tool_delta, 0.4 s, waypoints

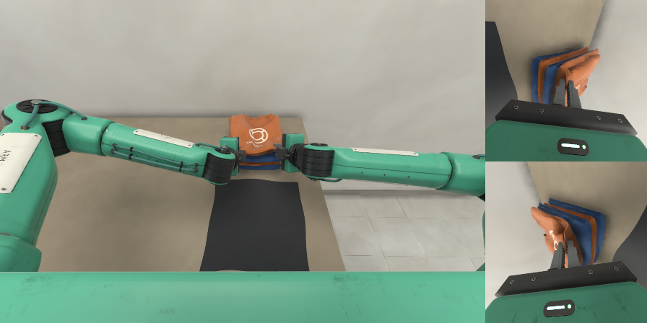R 119 499 447, -30 60 74, 0 78 -63, 7. L -20 507 444, 18 60 78, 0 -79 61, 5. Base. Head 0 52. Camera 1408, 0 79 61, 100 0 0

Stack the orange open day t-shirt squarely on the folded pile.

R501499500501500500497 L501489504497500501498 B500500500
